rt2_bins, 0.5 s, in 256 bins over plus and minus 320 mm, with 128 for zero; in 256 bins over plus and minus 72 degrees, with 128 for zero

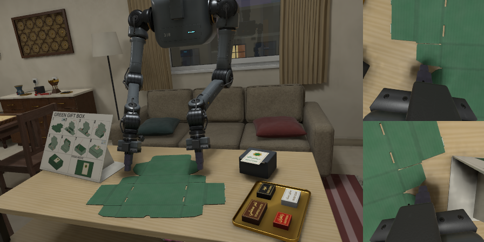R 547 -155 35, 35 -7 -93, 4 -100 9, 0. L 494 164 34, 34 10 -94, 5 -99 -9, 0. Base. Camera 1462 448 545, -90 -32 -29, -31 95 -10

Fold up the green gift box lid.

0 128 128 120 128 129 129 254 128 128 120 128 128 128 255 128 128 128
